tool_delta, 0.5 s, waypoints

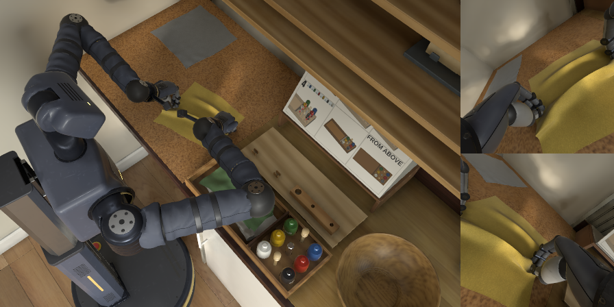R -32 1317 850, 0 100 8, 54 -7 84, 0, tips 17 42 123, 23 58 125, 6 57 124, -10 41 60, -21 40 55. L -205 1318 965, 8 100 3, -57 7 -82, 0, tips 16 -47 123, 25 -54 126, 6 -48 123, -10 -41 60, -22 -40 54. Base. Camera 1332, 0 87 50, 100 0 0

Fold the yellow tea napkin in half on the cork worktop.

R500503494500500500527t498481502i501507501m500507501r500500506l500500503 L501497493500500501512t499513502i500494500m501488503r500501505l500500504 B500500500
